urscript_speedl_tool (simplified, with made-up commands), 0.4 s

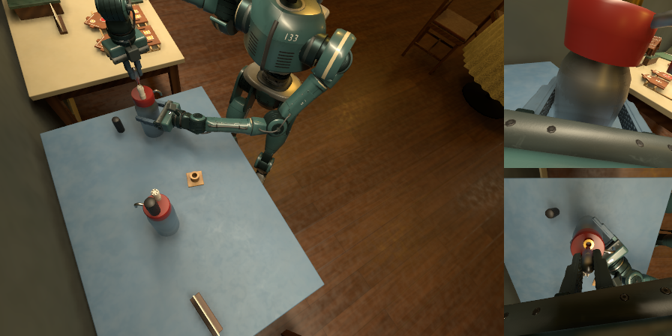R -284 617 635, 0 100 0, 73 0 68, 16. L -288 784 624, -96 8 26, 26 0 97, 79. Base. Camera 1768, 13 88 46, 99 -15 0

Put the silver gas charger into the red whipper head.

right: speedl(in_tool([0.000, 0.003, 0.041, 0.00, 0.00, 0.00]), a=5)
right: rq_move(254)
left: speedl(in_tool([0.000, 0.000, 0.000, 0.00, 0.00, 0.00]), a=5)
left: rq_move(98)
set_base([0.000, 0.000, 0.000])
